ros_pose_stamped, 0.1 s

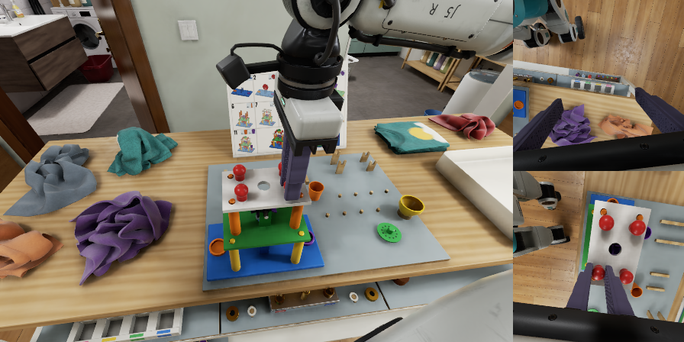R 360 -191 244, 1 0 -100, 96 -29 1, 21. L 329 329 354, 0 0 -100, 0 100 0, 128. Base. Head -24 43. Camera 145 -34 520, 67 -30 -68, -41 -91 0
right_pose: {position: {x: 0.3602, y: -0.1912, z: 0.2437}, orientation: {x: 0.805, y: 0.594, z: 0.002, w: 0.002}}
right_gripper: {position: 0.0213}
left_pose: {position: {x: 0.3294, y: 0.3294, z: 0.3539}, orientation: {x: 0.000, y: 1.000, z: 0.000, w: 0.000}}
left_gripper: {position: 0.1280}
base: {forward: 0.0000, left: 0.0000, turn_left: 0.000}
head: {pan: -0.421, tilt: 0.750}

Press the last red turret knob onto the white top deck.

right_pose: {position: {x: 0.3602, y: -0.1911, z: 0.2437}, orientation: {x: 0.805, y: 0.594, z: 0.002, w: 0.001}}
right_gripper: {position: 0.0363}
left_pose: {position: {x: 0.3299, y: 0.3291, z: 0.3545}, orientation: {x: 0.000, y: 1.000, z: 0.000, w: 0.000}}
head: {pan: -0.424, tilt: 0.750}
